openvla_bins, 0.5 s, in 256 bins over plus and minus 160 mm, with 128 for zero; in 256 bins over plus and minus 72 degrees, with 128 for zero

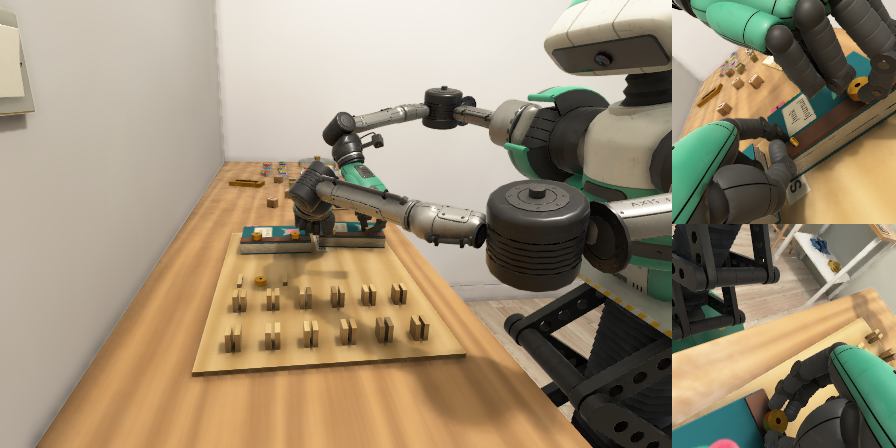R 73 6 854, -4 95 32, 60 28 -75, 13, tips 14 32 124, 23 61 124, 6 60 124, -10 40 61, -21 39 55. L -31 44 823, -4 83 56, 2 56 -83, 0, tips 33 -78 95, 29 -110 121, 5 -40 64, -10 -37 58, -22 -38 54. Base. Camera 330, 3 -95 -32

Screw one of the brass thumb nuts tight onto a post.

127 128 128 125 222 160 0 128 128 128 128 128 128 128 128 128 128 129 126 127 129 125 128 128 128 128 128 128 0 128 128 128 127 128 129 128 128 128 128 128 128 128 128 128 128 128 128
